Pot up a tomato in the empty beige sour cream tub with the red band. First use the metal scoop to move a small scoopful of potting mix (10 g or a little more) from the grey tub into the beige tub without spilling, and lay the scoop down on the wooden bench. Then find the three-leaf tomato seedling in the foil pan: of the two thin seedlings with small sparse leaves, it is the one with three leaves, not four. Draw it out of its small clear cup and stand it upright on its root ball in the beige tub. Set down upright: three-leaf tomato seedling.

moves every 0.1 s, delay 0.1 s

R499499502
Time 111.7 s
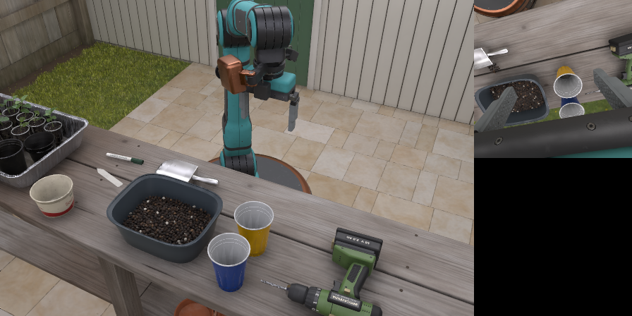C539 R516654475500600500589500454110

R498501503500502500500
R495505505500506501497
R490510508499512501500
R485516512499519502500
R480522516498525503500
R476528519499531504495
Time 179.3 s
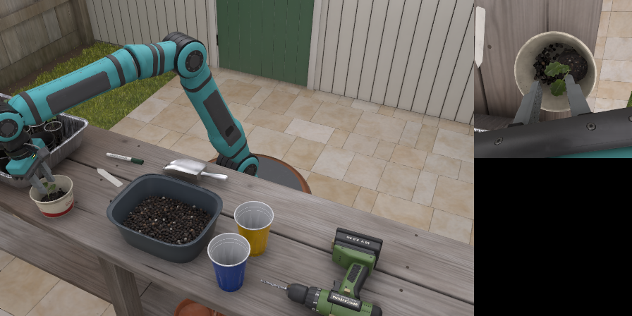C539 R366711486519598508479512403033

R501498500500500500497
hold
R501499501500500500497
hold
R502499501499500501497
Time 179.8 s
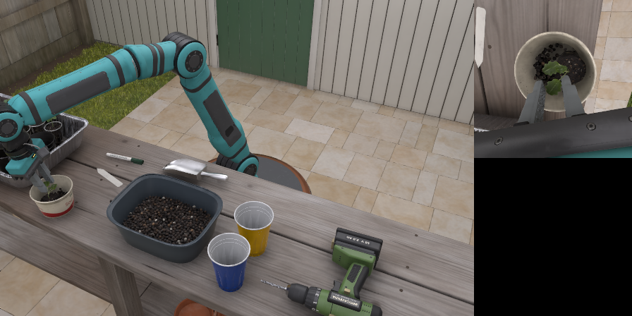C539 R366711485519598508479512403024

hold
R501498500500500500497
R501498500500500500500
hold
hold
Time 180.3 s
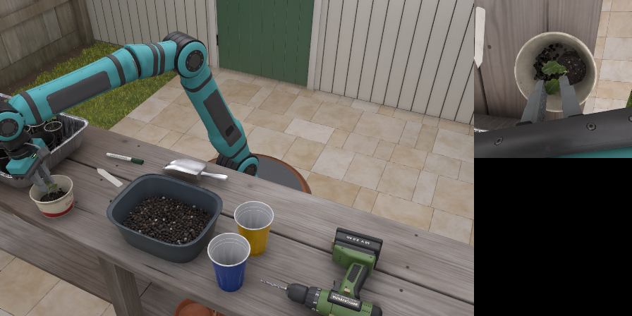C539 R366711485519598508479512403020

hold
hold
hold
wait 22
R503493502502500502500
R505487503504501504500
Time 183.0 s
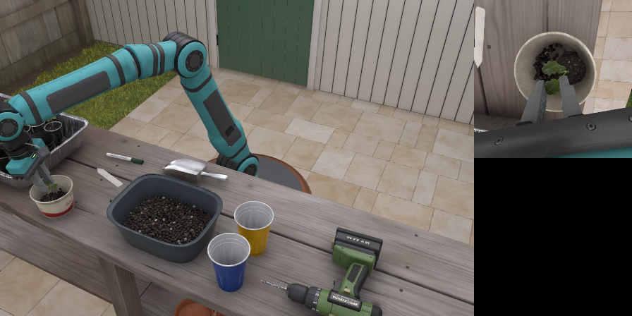C539 R366711485519598508479512403020

R507479504506501506500
R509473504507501508500
R511467505508501509500
R512464506509501509500
R513462507508500509500
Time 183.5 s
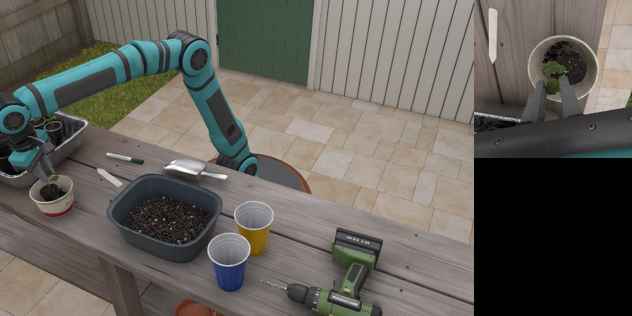C539 R369702487510598516476518405020

R514462509508500508500
R516465515506500506500
R518469519504501504500
R518479523
R517488523501500501500
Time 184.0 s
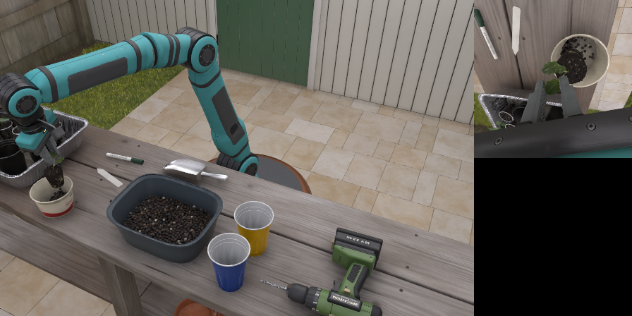C539 R375689492501597525474524407020

R512495517
R507498510
hold
hold
hold
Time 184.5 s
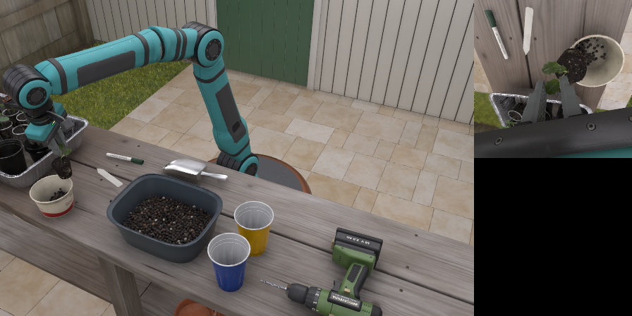C539 R378687497501597525474525407020

hold
R493499493499500503500
R485501485498500506500
R477510479498500508500
R474519478498500507500
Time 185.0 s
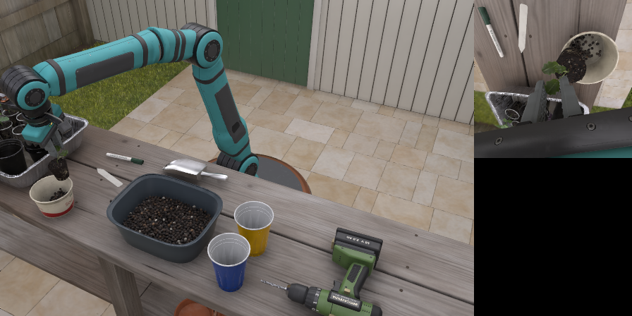C539 R375687494497597524473523406020

R476529482
R478534486499500503500
R484536491
R489536494
R494532497
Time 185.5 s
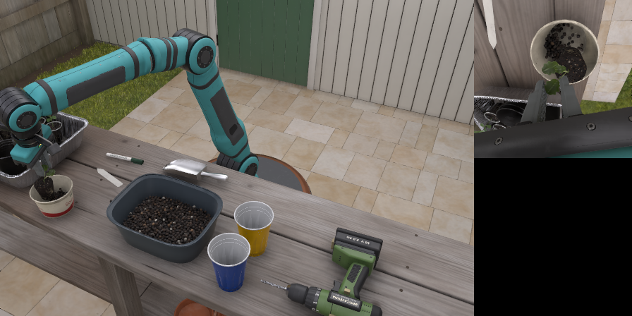C539 R366699488492597523472520406020

R498526499
R501518499
R503512499
R506507499
R508504499
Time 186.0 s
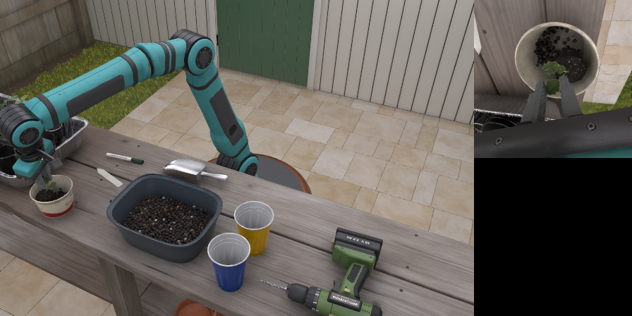C539 R365709487492597523472520406020

R509502499
R510501499
R510500499
R511500499
R511499499
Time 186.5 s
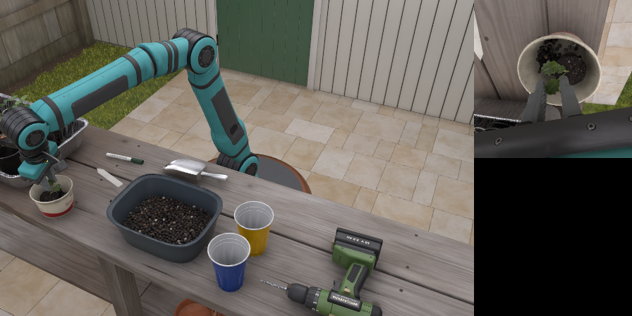C539 R368710486492597523472520406020

R511499499
R511499500
R511499501
R510499503
R509498504
